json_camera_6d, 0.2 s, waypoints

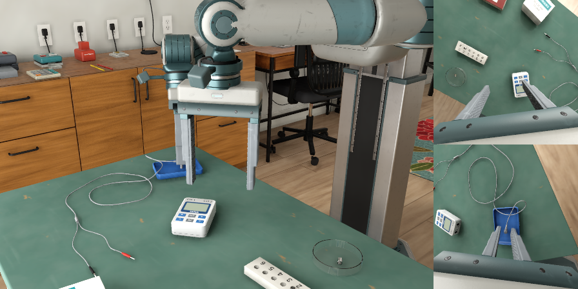R -84 34 1033, 3 100 7, -6 -6 100, 28. L 7 58 736, 1 93 37, -98 -7 19, 92. Camera 444, -1 -93 -37
{"right": {"position": [-0.084, 0.034, 1.033], "rotation": [-0.998, 0.033, -0.056, -0.059, -0.064, 0.996], "gripper": 0.028}, "left": {"position": [0.007, 0.058, 0.736], "rotation": [-0.206, 0.368, -0.907, -0.979, -0.070, 0.194], "gripper": 0.092}}

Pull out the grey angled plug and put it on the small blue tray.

{"right": {"position": [-0.084, 0.035, 1.033], "rotation": [-0.998, 0.033, -0.056, -0.058, -0.065, 0.996], "gripper": 0.028}, "left": {"position": [0.006, 0.058, 0.736], "rotation": [-0.206, 0.367, -0.907, -0.978, -0.070, 0.194], "gripper": 0.092}}
